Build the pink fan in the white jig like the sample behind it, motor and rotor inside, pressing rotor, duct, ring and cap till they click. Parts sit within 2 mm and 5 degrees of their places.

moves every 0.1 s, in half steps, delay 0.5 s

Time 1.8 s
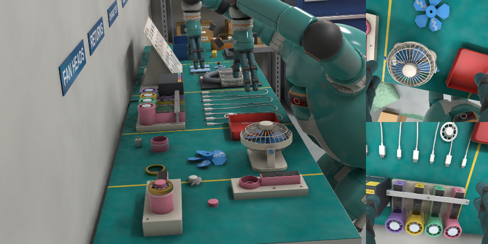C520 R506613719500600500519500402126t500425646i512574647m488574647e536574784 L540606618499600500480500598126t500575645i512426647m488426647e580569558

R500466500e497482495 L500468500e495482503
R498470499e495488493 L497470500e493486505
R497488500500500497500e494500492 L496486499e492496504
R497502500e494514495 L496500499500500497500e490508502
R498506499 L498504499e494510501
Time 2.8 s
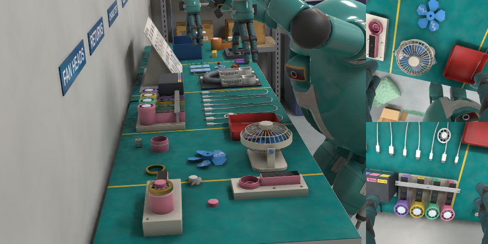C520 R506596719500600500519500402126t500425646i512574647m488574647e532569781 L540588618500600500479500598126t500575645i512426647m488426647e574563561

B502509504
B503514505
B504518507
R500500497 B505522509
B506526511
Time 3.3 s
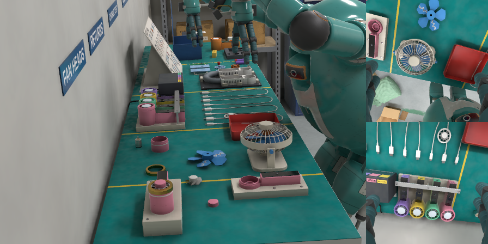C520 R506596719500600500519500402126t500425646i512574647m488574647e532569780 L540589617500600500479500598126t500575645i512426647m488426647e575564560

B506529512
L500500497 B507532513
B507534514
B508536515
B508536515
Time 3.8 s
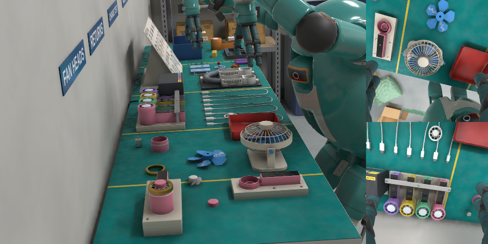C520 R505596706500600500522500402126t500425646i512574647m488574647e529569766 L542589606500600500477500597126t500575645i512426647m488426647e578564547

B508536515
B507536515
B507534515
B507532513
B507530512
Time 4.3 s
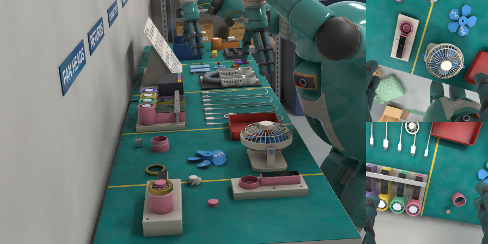C520 R504596680500600500527500404126t500425646i512574647m488574647e525569741 L546589582500600500472500596126t500575645i512426647m488426647e586563526

B506526511
B505522510
B504519508
B503514506
B502509504
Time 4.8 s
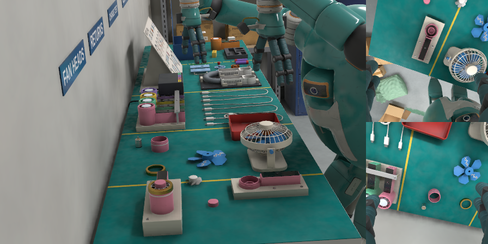C520 R504596654500600500532500405126t500425646i512574647m488574647e522569717 L552589558500600500466500594126t500575645i512426647m488426647e594563504

B501504501
hold
hold
hold
hold
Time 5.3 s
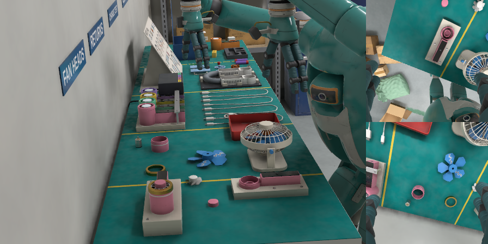C520 R505596638500600500535500406126t500425646i512574647m488574647e521569704 L556589544500600500463500593126t500575645i512426647m488426647e599564494

hold
hold
hold
hold
hold
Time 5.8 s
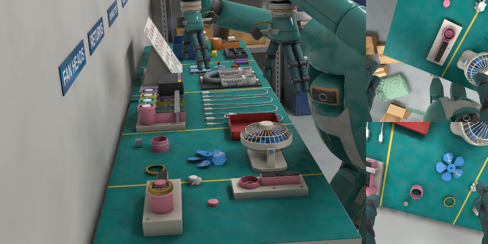C520 R505596639500600500535500406126t500425646i512574647m488574647e521569704 L556589544500600500463500593126t500575645i512426647m488426647e599563494

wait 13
R489512502500510500500t500501500i500499500m500499500e504496507 L491514492t500498500i500502500m500502500e506500498
R476528505500520500500t500510500i500490500m500490500e508490512 L478530484t500490500i500510500m500510500e513496494
R461540507500522500500t500512500i500488500m500488500e510490515 L468546475t500488500i500512500m500512500e516494491
R451550511500522500500t500511500i500489500m500489500e505500512 L458556470t500489500i500511500m500511500e516498494
R441562512500522500500t500508499i500490499m500490499e501516507 L451568466t500492500i500511500m500511500e508506491
R435570514500522500500t500507500i500489500m500489500 L447576461t500493500i500511500m500511500e496524495
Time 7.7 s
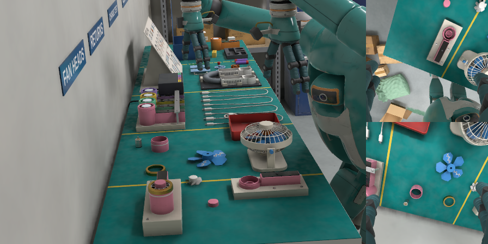C520 R504597639500600500533500405126t500425646i512574647m488574647e521569704 L555590544500600500463500593126t500575646i512426647m488426647e600563494

R432570514498522501500t500506500i500489500m500489500 L445578458t500494500i500511500m500511500e489534496
R432572514498522501500t500506500i500488500m500488500 L445580458t500494500i500511500m500511500
R434570513500522500500t500507500i500489497m500489497 L445580458t500494500i500511497m500511497
R434570513500522500500t500507500i500489493m500489493 L445578458t500493500i500511493m500511493
R434572513500522503500t500508500i500488487m500488487 L445580458t500492499i500512487m500512487
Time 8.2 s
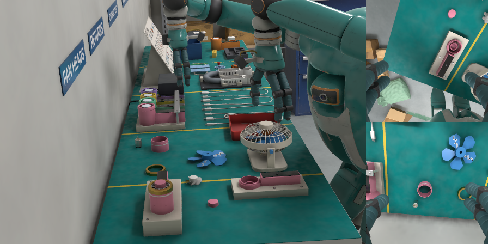C520 R490612642500600500512500401099t500440646i512556647m488556647e522571706 L543606535500600500463500593098t500560646i512444647m488444647e602565492

R434570515500524503500t500509497i500488486m500488486 L446576459501500502500t500491497i500512486m500512486
R434570515500524500500t500509494i500489490m500489490 L453568464t500491494i500511490m500511490
R434570513500522500500t500509491i500490495m500490495 L458556470t500491491i500511495m500511495
R443562510500522503500t500510488i500490499m500490499 L469542477t500489488i500510499m500510499
R453552510500522503500t500511489i500495500m500495500 L480530486t500489489i500505500m500505500
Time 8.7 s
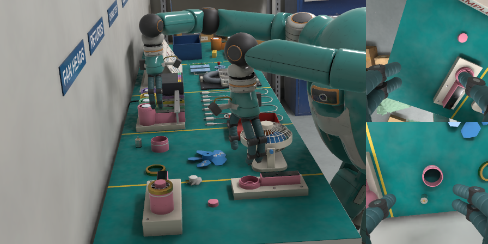C520 R472632646500600500490500400071t500450646i512538641m488538641e519580703 L528629523501600500464500593071t500550646i512462641m488462641e596576493

R464538507500522500500t500510492i500495500m500495500 L491514492t500491493i500504500m500504500
R476526505500520500500t500507497 Lt500493497
R489512502500512503500t500506499 Lt500494499
Rt500505500 Lt500494500
R500498500t500504500
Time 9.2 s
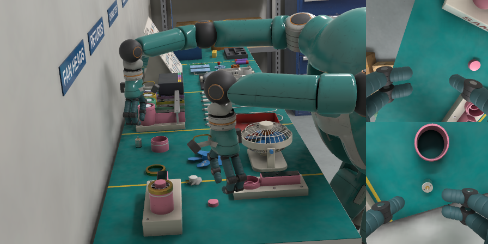C520 R456650649501600500469500405040t500466633i512523631m488523631e516589693 L518643515500600500464500593039t500534633i512477631m488477631e590584496

Rt500507498i500497498m500497498 Lt500494498i500503498m500503498
R500500500t500501499i500499499m500499499 Lt500499499i500502499m500502499
R509506498t500505498i500496498m500496498 Lt500496497i500505498m500505498
R516514497t500500501i500501501m500501501 Lt500501501i500499501m500499501
R520526496
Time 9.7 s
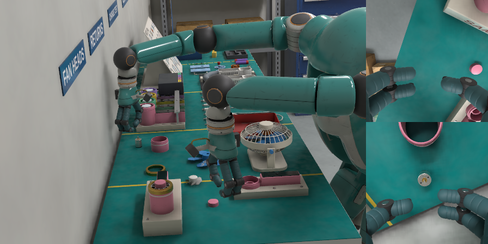C520 R452653650500600500460500408028t500475630i512521631m488521631e515591690 L518643515500600500464500593028t500524630i512479631m488479631e590584496

R519536497
R511538498
R504532499
R502522499
R500512500
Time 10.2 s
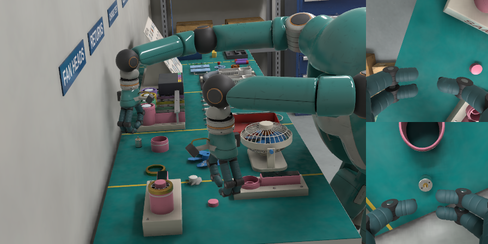C520 R455656649500600500460500408023t500479629i512519630m488519630e516592693 L518643515500600500464500593024t500522629i512481630m488481630e590584496

R500504500
R500502500
Rt500504500i500496500m500496500
Rt500505500i500495500m500495500
hold
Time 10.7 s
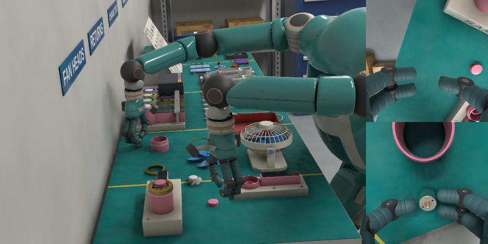C520 R457663649500600500460500408024t500479629i512520630m488520630e516596693 L518643515500600500464500593026t500522629i512479631m488479631e590584496

Rt500504500i500495500m500495500
Rt500498500i500495500m500495500
Ri500501500m500498500
Rt500501499i500499499m500499499
Rt500505497i500499498m500499498
Ri500497499m500499499
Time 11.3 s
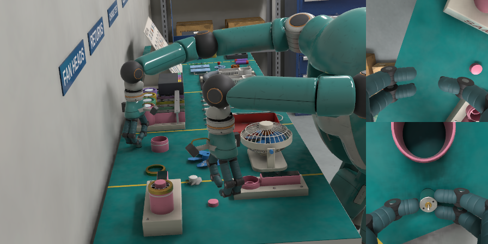C520 R457664649500600500460500408016t500483629i512516631m488516630e516596693 L518643515500600500464500593026t500522629i512479631m488479631e590584496

Rt500503499i500498499
Ri500497499m500498499
hold
Rt500503499i500496499m500497499
Rt500504499
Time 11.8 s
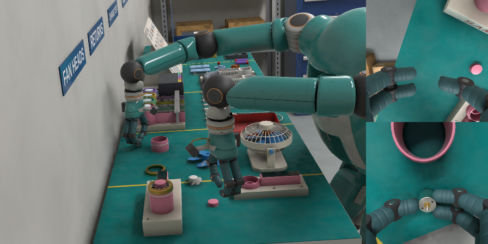C520 R457664649500600500460500408014t500483629i512515630m488514630e516596693 L518643515500600500464500593026t500522629i512479631m488479631e590584496

hold
Ri500496498m500496499
Rm500496498
R500498500t500504498i500495497
R500492500
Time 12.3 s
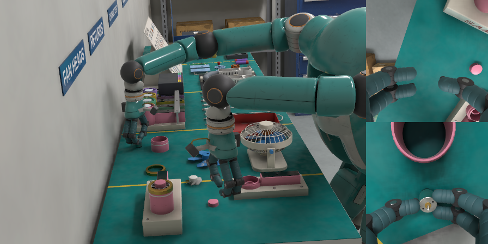C520 R457664649500600500460500408014t500483629i512514631m488514630e516596693 L518643515500600500464500593026t500522629i512479631m488479631e590584496

R502482499
R506466492
R515454484
R532454464502500499500 L500500500
R549460444
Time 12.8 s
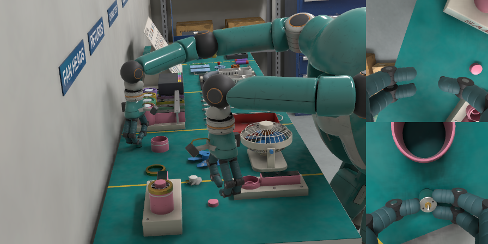C520 R457663649500600500460500408013t500484629i512514631m488514631e516596693 L518643515500600500464500593026t500522629i512479631m488479631e590584496

R561474430e498486491
R567490425e495492486
R569498424i500494497m500495497e494500478
R569502424
R568498422
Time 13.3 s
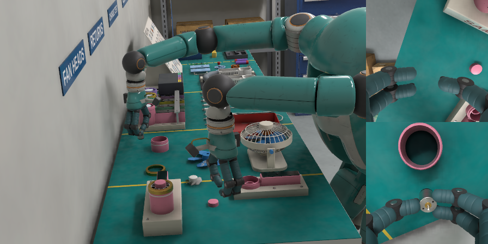C520 R462653643500600500460500408013t500484629i512514631m488514631e516591694 L518643515500600500464500593026t500522629i512479631m488479631e590584496

R570500423
R569500424
R569500424
R569500424e497502442
R568500422499500498500e499500438
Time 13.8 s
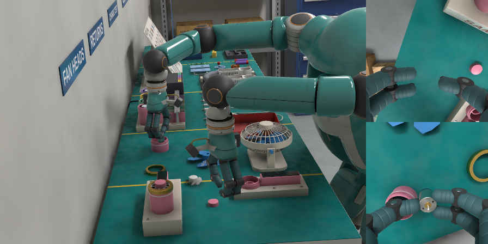C520 R480651622500600501460500408013t500484629i512514631m488514630e514591687 L518643515500600500464500593026t500522629i512479631m488479631e590584496

R568500422
R569502424
R569498424
R569500424
R569498424
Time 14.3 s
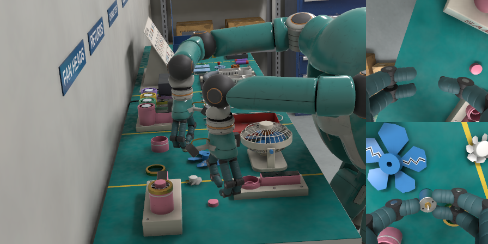C520 R499651601500600500460500408013t500484629i512514631m488514630e513593672 L518643515500600500464500593026t500522629i512479631m488479631e590584496

R567500425
R560500432e522496428
R549500444
R537500460
R526500472
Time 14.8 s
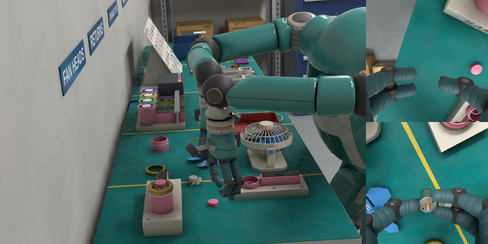C520 R518651579500600500460500408013t500484629i512514631m488514630e516595651 L518643515500600500464500593026t500522629i512479631m488479631e590584496

R514500485
hold
hold
hold
hold
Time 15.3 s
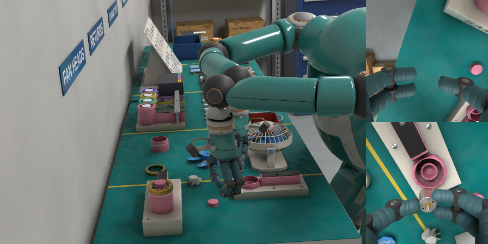C520 R532651564500600500460500408013t500484629i512514631m488514630e521595637 L518643515500600500464500593026t500522629i512479631m488479631e590584496

R507506496495500504500
R514514495491500505500
R517522496
R513526497
R509520498
R503512500
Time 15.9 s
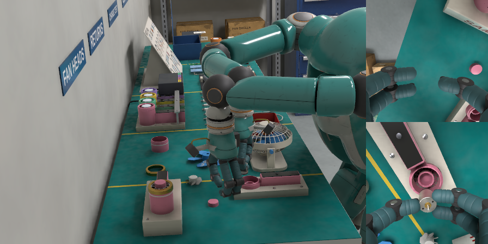C520 R533651562500600499460499408013t500484629i512514631m488514630e521595637 L518643515500600500464500593026t500522629i512479631m488479631e590584496

R500510500498500501500
R500510500
R500508500
R500508500
R500508500
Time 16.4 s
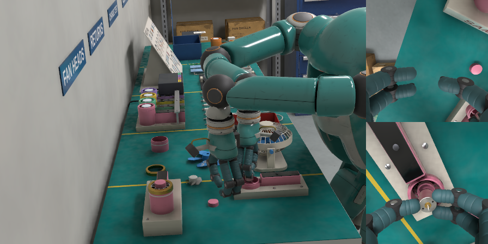C520 R537656561498600496460495409013t500484629i512514631m488514630e522598637 L518643515500600500464500593026t500522629i512479631m488479631e590584496

R500506500
R500504500
hold
R498502501
hold
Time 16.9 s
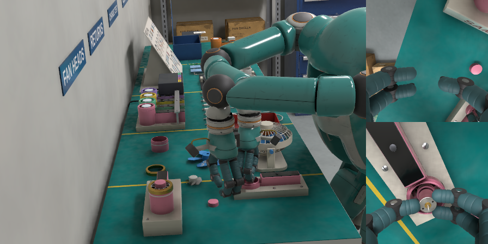C520 R537659561497600495460494409013t500484629i512514631m488514630e522600637 L518643515500600500464500593026t500522629i512479631m488479631e590584496

Rt500503499i500495497m500496498
R500500500t500501500i500498499m500499499
Rt500499500i500501500m500501500
Rt500498500i500502500m500502500
Rt500496500i500504500m500504500
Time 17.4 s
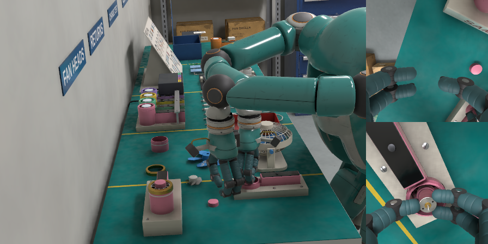C520 R537660561497600495460494409013t500484629i512514631m488514630e522600637 L518643515500600500464500593026t500522629i512479631m488479631e590584496

hold
Rt500498500
Ri500502500m500502500
R500498500
R500490500
R500482500502500499500
R502482506506500498500
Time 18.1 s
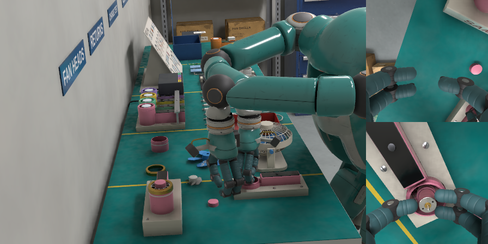C520 R537660561497600495460494409021t500480629i512518631m488518630e522600637 L518643515500600500464500593026t500522629i512479631m488479631e590584496

R505488512509500495500
R507494518507500496500
R509500519
R506508516
R502514506
R500518500
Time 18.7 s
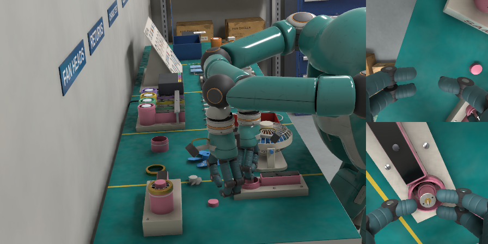C520 R537656562499600498460498408022t500479629i512519631m488519630e522598636 L518643515500600500464500593026t500522629i512479631m488479631e590584496

R500518500
R500512500m500501501
hold
hold
R500498500m500502502
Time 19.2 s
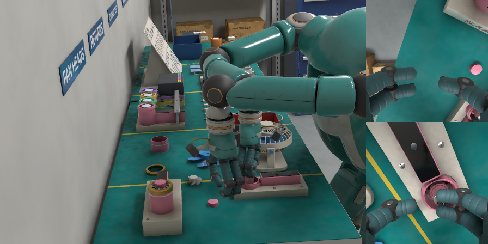C520 R538658566500600500460500408022t500479629i512519630m488518630e521600638 L518643515500600500464500593026t500522629i512479631m488479631e590584496

R500490500i500501502e499488498
R500482500i500501501e499482498
R497476503t500496500i500504500m500505500 L500500503
R488476516t500488501i500512499m500512499 L496504517
R472476532t500484506i500517506m500517506 L489508533
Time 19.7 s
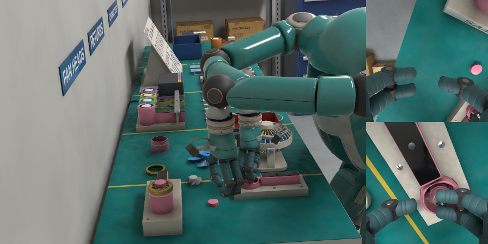C520 R538659566500600500460500408022t500479629i512519630m488518630e522600638 L518644515500600500464500593026t500522629i512479631m488479631e590584496

R453480552499498498500t500486507 L485508553
R439488567499494498500 L481512570
R432494578502492499500 L478514581
R429498580502492499500 L476516588
R429500580500492500500 L475518590
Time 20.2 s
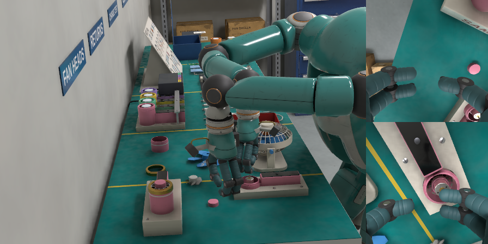C520 R535653569500600500460500408041t500470631i512528632m488529632e519596642 L517644519500600500464500593026t500522629i512479631m488479631e588584497

R429500580500492500500e490486583 L474518592
R428500582501494502500 L474516592e452504555
R428500582501494502500 L475516593500500500500
R429500580500492500500 L474516592
R429500580500492500500 L477516589
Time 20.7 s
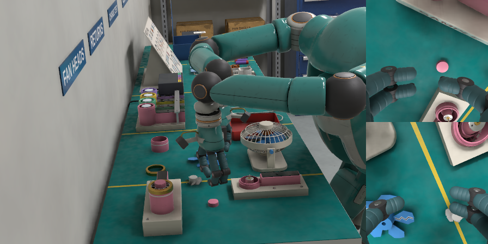C520 R517651590501600500466500406058t500462637i512537637m488537637e514595665 L511648541500600500464500593026t500522629i512479631m488479631e577588507

R428500582500492500500 L479516579
R429502580500492500500 L481512567
R428502579500494500500 L485510550
R429500580501494502500e511486540 L491506532
R437498571501492502500e509486532 L496504517
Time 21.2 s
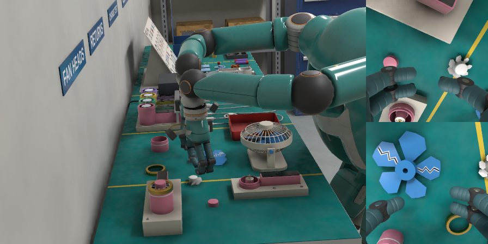C520 R497651613501600500473500404058t500462636i512537637m488537637e514592685 L504653567500600500464500593026t500522629i512479631m488479631e565590524

R449500558500492500500e507492523
R463504543500492500500
R473498529501492502500
R486500515
hold
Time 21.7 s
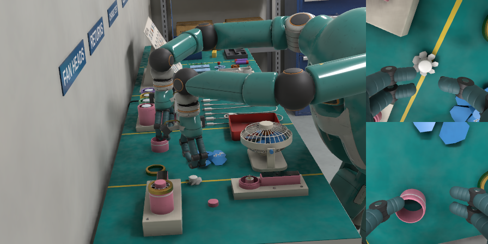C520 R478651635501600500480500402058t500462636i512537637m488537637e517589698 L500655579500600500464500593026t500522629i512479631m488479631e561591535

hold
hold
R500500500 L499514496497500500500
L498528491
L499540493
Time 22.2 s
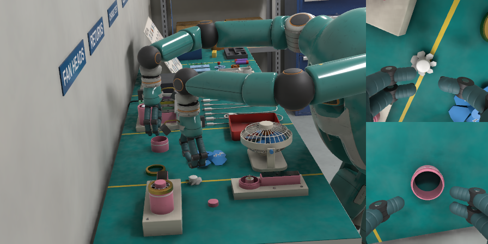C520 R472651642501600501485501401058t500462636i512537637m488537637e518589700 L500655579500600500464500593026t500522629i512479631m488479631e561591535

L499544496
L500534500
L500518500
hold
L500502500
Lt500495500i500504500m500504500
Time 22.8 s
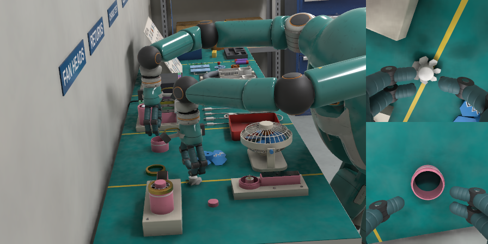C520 R472651642501600501485501401058t500462636i512537637m488537637e518589700 L500663577500600499464501593026t500522629i512479631m488479631e561595535

Lt500494500i500505500m500505500
Li500505500m500505500
Lt500496500i500505500m500505500
Li500505500m500505500
Lt500503500i500505500m500500499
Li500505500m500500499
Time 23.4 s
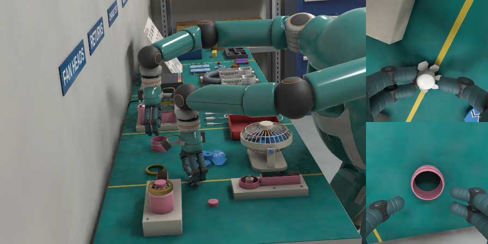C520 R472651642501600501485501401058t500462636i512537637m488537637e518589700 L500666577500600499464501593022t500520630i512481631m488481631e561596536

Lt500498498i500501499m500502498
Lt500495498i500502498m500504499
Lt500496498i500500498m500503499
Lt500497499i500501499m500504499
Lt500496498
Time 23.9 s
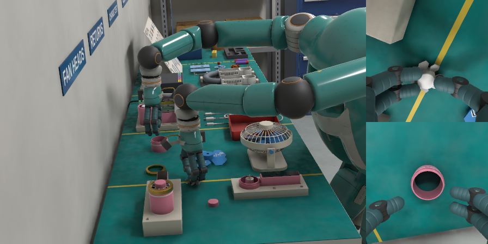C520 R472651642501600501485501401058t500462636i512537637m488537637e518589700 L500665577500600499464501593015t500518630i512487631m488484631e561596536

Li500502499m500505498
hold
Lt500495498m500506498
hold
hold
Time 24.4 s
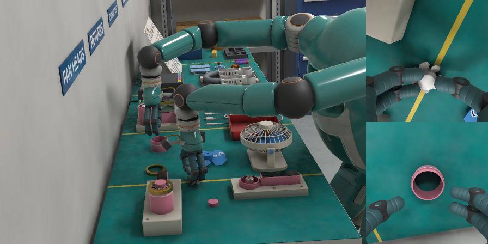C520 R472651642501600501485501401058t500462636i512537637m488537637e518589700 L500665578500600499464501593014t500518629i512488630m488484631e561596536

L500494500
L502484499500502500500
L512472495500510500500
L523462490500518500500
L542458482500522500500
L560456474502522499500
L570460471502522499500i500502500m500507497
